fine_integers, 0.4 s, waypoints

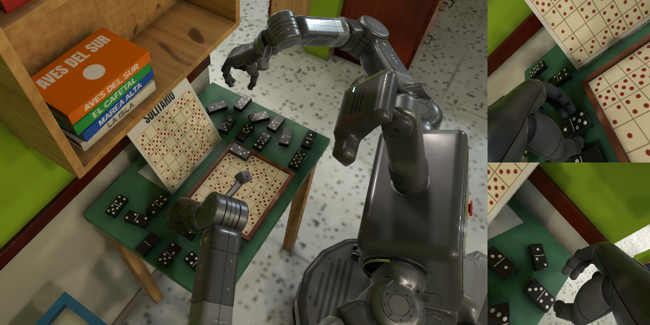R 582 -291 70, 0 0 -100, 100 0 0, 39, tips 15 20 124, 24 74 125, 7 74 125, -10 40 66, -21 39 60. L 546 133 19, 0 0 -100, -98 20 0, 36, tips 15 -22 124, 24 -72 126, 7 -72 125, -10 -40 66, -21 -39 60. Base. Camera 301 473 877, 19 -53 -83, -94 -34 0
58225,-29094,6993,-22213,-22183,-4,3905,1495,1978,12424,2366,7352,12546,651,7413,12522,-973,4020,6635,-2137,3941,5976,54615,13322,1854,19890,-24280,-15,3573,1530,-2152,12446,2354,-7204,12560,656,-7247,12519,-998,-4034,6597,-2122,-3889,5959,0,0,0

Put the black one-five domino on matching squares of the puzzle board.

58220,-29085,7001,-22214,-22185,2,3917,1506,1955,12425,2363,7339,12543,648,7418,12518,-976,4026,6662,-2151,3961,5988,54576,13275,1833,19882,-24285,-13,2479,1530,-2652,12446,2354,-6604,12560,656,-6747,12519,-1002,-4039,6614,-2092,-3891,5959,8,11,1
